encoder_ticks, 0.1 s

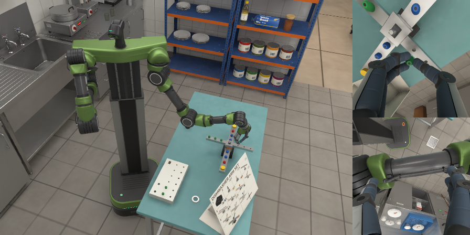R joints -4 81 129 -3 111 2, 253 -201 1522, 0 0 -100, 100 0 0, 126, tips 0 -75 146, 12 74 147, -12 74 147. L joints 62 30 84 -20 -86 -145, 333 751 1016, 2 -10 -99, -18 98 -10, 4, tips 0 11 144, 12 -10 146, -12 -10 146. Torso joints 710. Base. Camera 1565 55 2451, -72 14 -68, 16 99 3
2000,2966,3514,2015,3306,2073,126,0,-75,146,12,74,147,-12,74,147,2752,2384,3007,1818,1070,401,4,0,11,144,12,-10,146,-12,-10,146,710,0,0,2048

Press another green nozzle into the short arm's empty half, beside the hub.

2001,2971,3510,2015,3305,2073,126,0,-75,146,12,74,147,-12,74,147,2753,2386,3009,1818,1067,399,0,0,-3,137,12,5,139,-12,1,141,704,0,0,2048
